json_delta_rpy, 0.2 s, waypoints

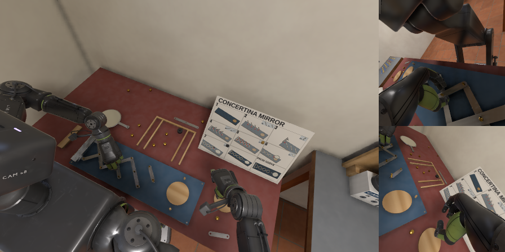R 290 -355 159, 0 1 -100, 81 58 1, 10, tips 18 29 106, 18 65 108, 6 43 74, -10 40 66, -21 39 60. L 225 103 39, -1 -3 -100, 63 78 -3, 22, tips 15 -28 124, 24 -65 125, 6 -66 125, -10 -40 66, -22 -39 59. Base. Camera 77 -300 838, 52 18 -84, 41 -91 6

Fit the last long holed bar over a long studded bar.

{"right": {"position": {"x": 0.0, "y": -0.1, "z": 0.0}, "thumb": {"thumb_x": -0.1, "thumb_y": -0.1, "thumb_z": 0.0}, "index": {"index_x": 0.0, "index_y": -0.1, "index_z": -0.1}, "middle": {"middle_x": 0.0, "middle_y": 0.1, "middle_z": 0.2}, "little": {"little_x": 0.3, "little_y": 0.0, "little_z": 0.1}}, "left": {"position": {"x": 0.6, "y": 0.6, "z": 1.4}, "thumb": {"thumb_x": 0.0, "thumb_y": 0.2, "thumb_z": 0.0}, "index": {"index_x": -0.4, "index_y": -0.5, "index_z": 0.0}, "middle": {"middle_x": 0.0, "middle_y": -0.1, "middle_z": 0.0}, "ring": {"ring_x": 0.0, "ring_y": -0.1, "ring_z": 0.5}, "little": {"little_x": 0.7, "little_y": -0.2, "little_z": -0.6}}}
